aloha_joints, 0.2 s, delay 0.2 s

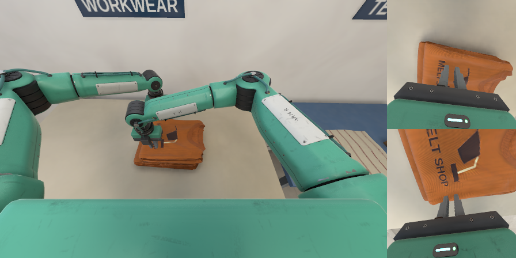R joints 87 -8 -101 90 -93 80 -82, 432 186 150, 0 -1 -100, 1 -100 1, 14. L joints 92 35 -106 93 91 -75 58, 623 176 154, 0 -1 -100, 1 -100 1, 14. Torso joints 692. Base. Head 0 53. Camera 131 2 675, 60 0 -80, 0 -100 0
[1.606, 0.617, -1.848, 1.623, 1.587, -1.304, 1.009, 0.13, 1.515, -0.136, -1.756, 1.575, -1.627, 1.404, -1.431, 0.12, 0.692, 0.000, 0.000, 0.000, 0.000, 0.919]

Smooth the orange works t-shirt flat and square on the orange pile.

[1.582, 0.732, -1.874, 1.624, 1.562, -1.269, 0.902, 0.13, 1.464, -0.300, -1.774, 1.349, -1.638, 1.386, -1.487, 0.12, 0.693, 0.000, 0.000, 0.000, 0.000, 0.918]
